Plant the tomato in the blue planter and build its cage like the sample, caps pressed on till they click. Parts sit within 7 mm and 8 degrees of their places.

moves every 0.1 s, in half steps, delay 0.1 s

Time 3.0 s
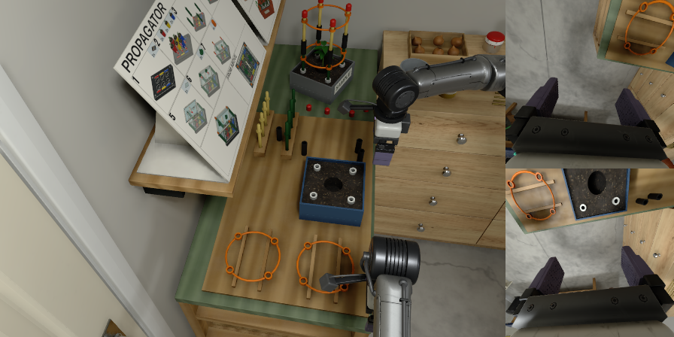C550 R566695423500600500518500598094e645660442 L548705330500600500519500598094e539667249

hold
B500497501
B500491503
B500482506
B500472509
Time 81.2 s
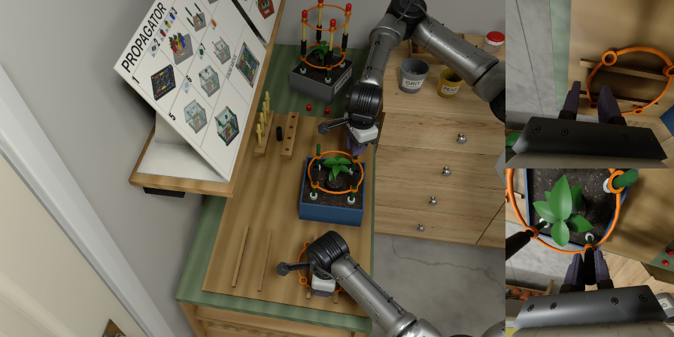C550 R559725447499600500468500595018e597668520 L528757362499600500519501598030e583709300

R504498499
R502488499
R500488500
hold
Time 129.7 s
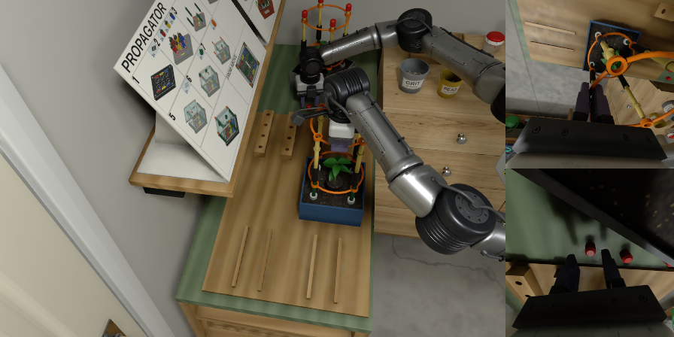C550 R535761538500600500600500507038e613691536 L541690419501600500519499598008e579663350

L500522500
L500526500
R500500500 L500530500
L502526499
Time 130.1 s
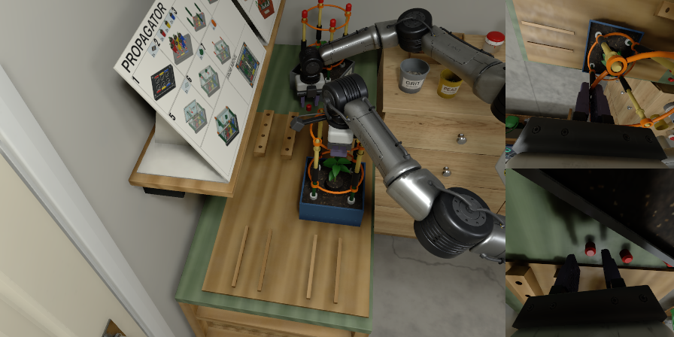C550 R535761538500600500600500507038e613691536 L540694419502600501519499598008e578664349

hold
L500504500
hold
hold
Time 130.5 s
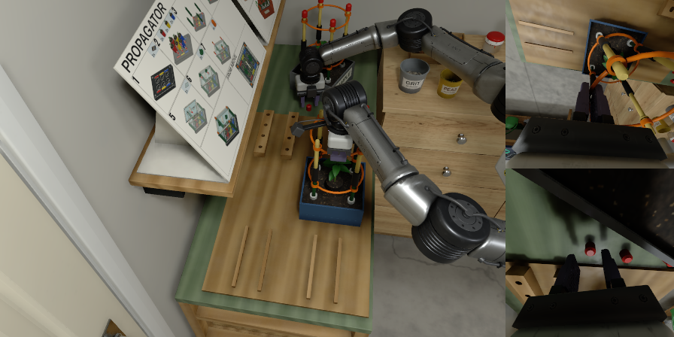C550 R535761538500600500600500507038e613691536 L541698419502600501519499598008e578666348

R502516499502502499500
R503532498
R503540498
R502536499
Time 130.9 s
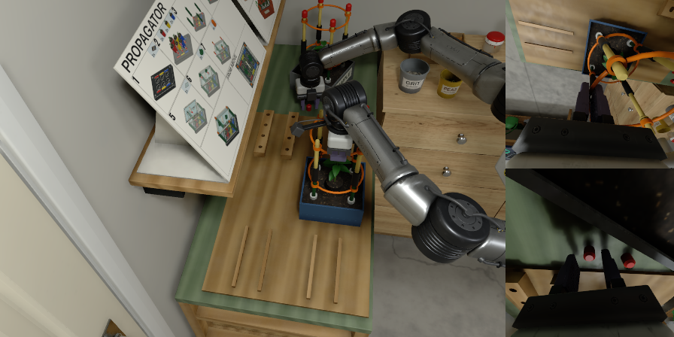C550 R535766538500600500600500507038e612692535 L541698419502600501519499598008e578666348

R500522500
hold
hold
R501498502500500500462 L500500500500500500517
hold
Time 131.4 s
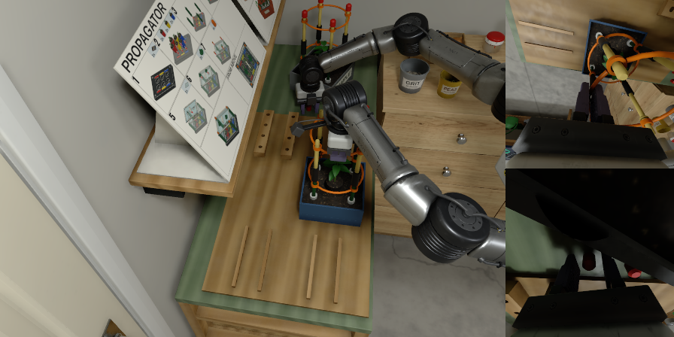C550 R535770537500600500600500507038e611694535 L541698419502600501519499598008e578666348

R500500500
hold
hold
hold
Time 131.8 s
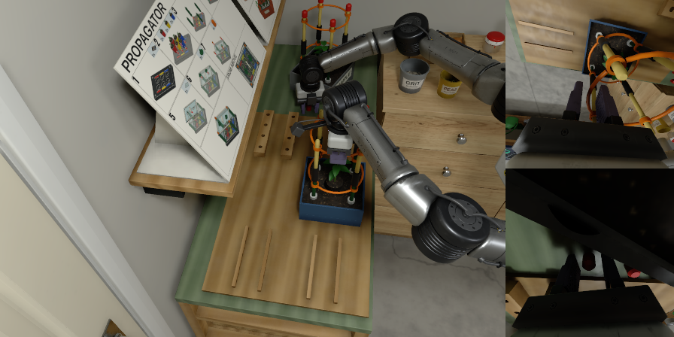C550 R535770538500600500600500507032e611694535 L541698419502600501519499598025e578666348

hold
hold
R500498500 L500498500
R501486494 L500488500
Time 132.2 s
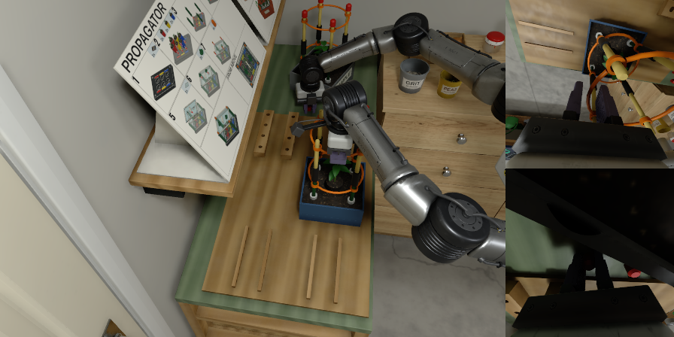C550 R535770538500600500600500507018e611694535 L541698419502600501519499598025e578666348

R503470486500496500500 L499476498
R507446467500490500500 L499474484
R511428445500484500500 L500476464
R514420431500482500500 L500482435
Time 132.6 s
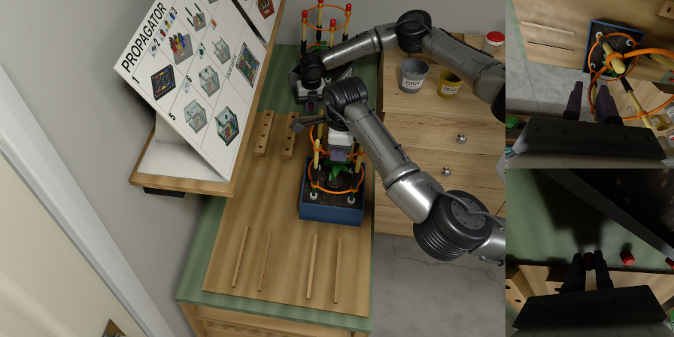C550 R536763534500600500599500510018e614691536 L540694418502600501519499598025e578664347

R514420426499480498500e513470506 L499490412e502492415
R515420425499480498500e508470502 L500496402
R515418425499480498500e504472499 L500496402
R515418425499480498500 L501500403
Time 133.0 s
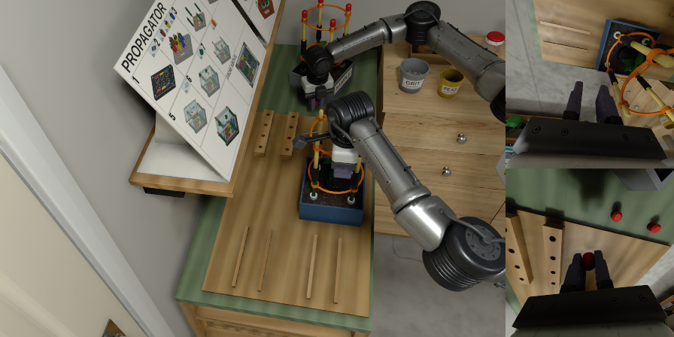C550 R540743517500600501597500526018e618684538 L541691398502600501519499598025e579663325

R514420424499478498500 L500502405
R514420424500478500500 L500502405
R516420422500478500500 L501502411
R517420424499478498500 L501502432
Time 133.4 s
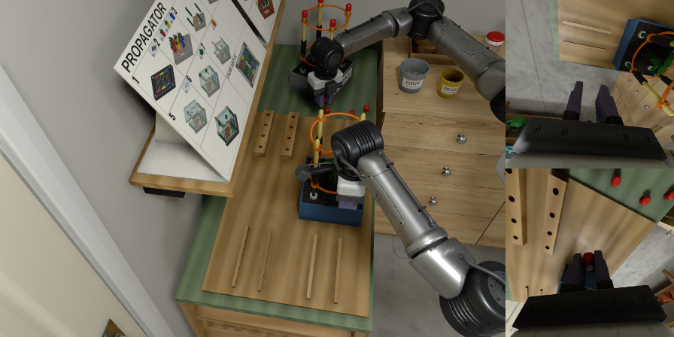C550 R543728502500600501592500540018e617680537 L541691379502600501519499598025e581665312

R515420425499476498500e477462479 L500502457
R514420424499476498500e475458476 L500500481
R513422422500476500500e471456471
R515426421500476500500e472456468
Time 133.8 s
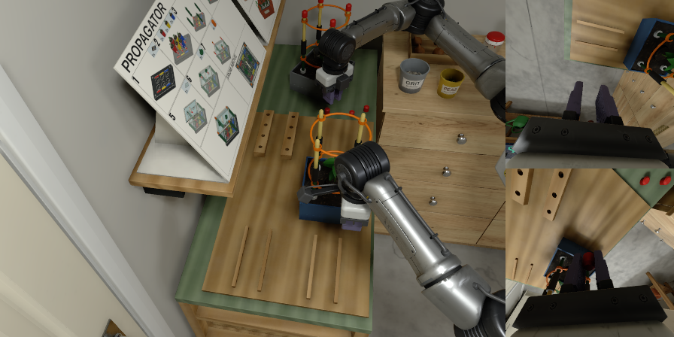C550 R546710486500600500584500555018e612672533 L541692369502600501519499598025e584666303

R516428418500476500500e470456465
R517432412499476498500e465456458
R513440407499476498500e464456452
R513450403500476500500e462458446
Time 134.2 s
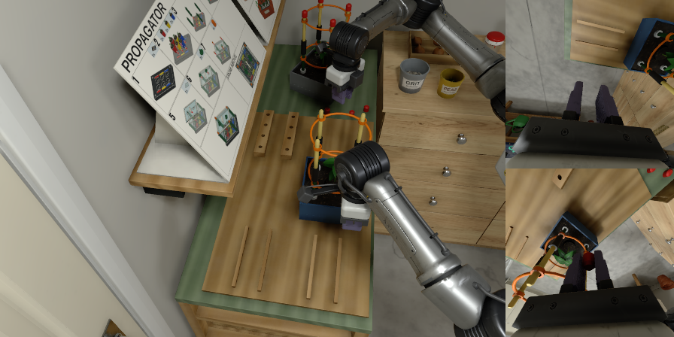C550 R550693465500600501570499571018e604660522 L541692369502600501519499598025e584666303

R514460397500478500500e460460443
R513474393500478500500e458464436
R512486391498478501500e459470434
R513494393497480499500e459476431
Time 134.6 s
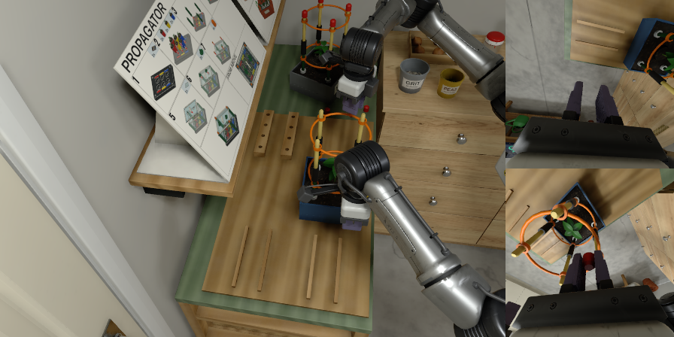C550 R553685445500600501559499581018e597653512 L541692369502600501519499598025e584666303

R514500397499482498500
R509502420500484500500
R507502445500488500500
R504500473
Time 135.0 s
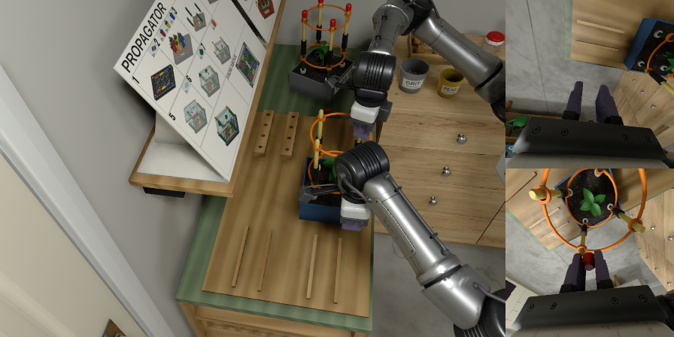C550 R555685424500600501547499588018e589649498 L541692369502600500519499598025e584666303

hold
R499500503498500501500
hold
R500502500
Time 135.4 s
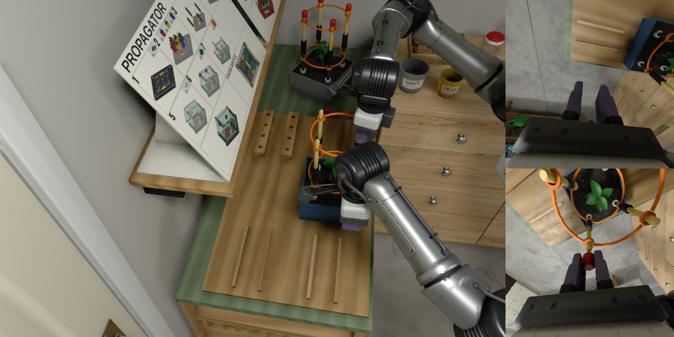C550 R556685421500600500545500589018e587649495 L541692369502600501519499598025e584666303

R500512500
R498522501
R498524501
R500524500
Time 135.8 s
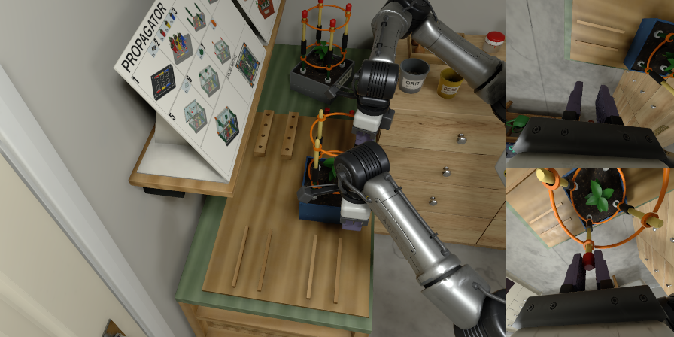C550 R556687421500600500545500589018e587650496 L541692369502600501519499598025e584666303

R500526500
R500528500
R501528502
R503530501e498506504
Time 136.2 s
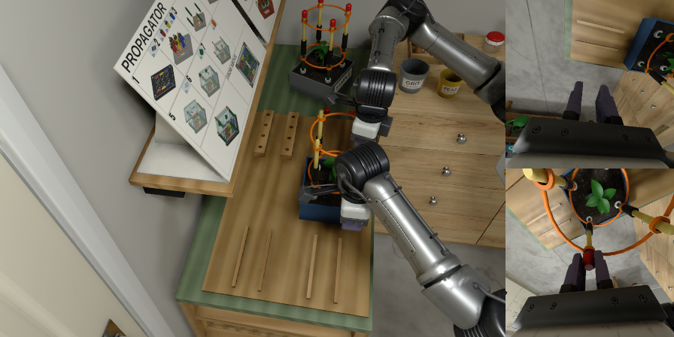C550 R556692421499600500545500589018e586652497 L541692369502600501519499598025e584666303

R504530499
R506526501
R506516501
R503506501
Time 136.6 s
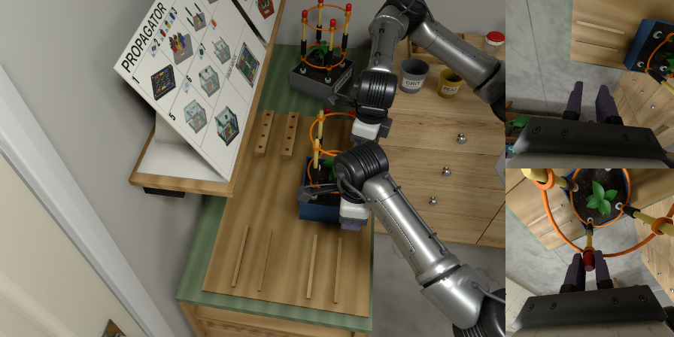C550 R555693421498600500545501589018e586652497 L540692369502600501519499598025e584666303

R502496499
R500488500
R498488501
hold
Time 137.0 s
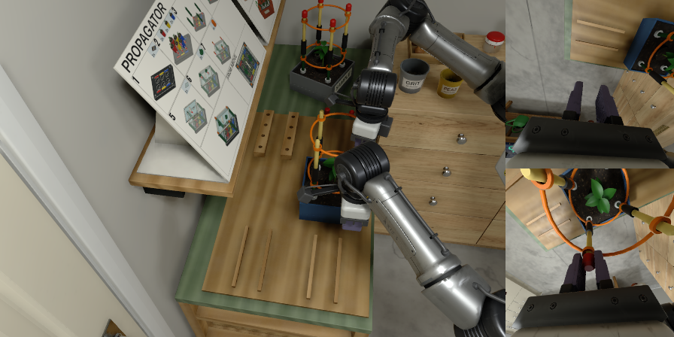C550 R556692421500600500545500589018e586652496 L541692369502600501519499598025e584666303

hold
hold
hold
R500506500
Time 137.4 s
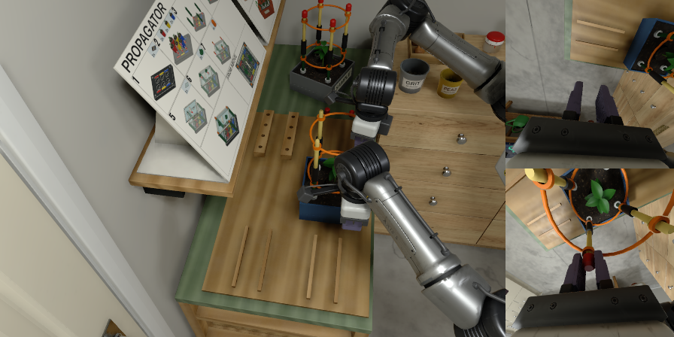C550 R556691421500600500545500589018e586652496 L541692369502600501519499598025e584666303

R500512500500500500516
R500510500
R500504500
hold
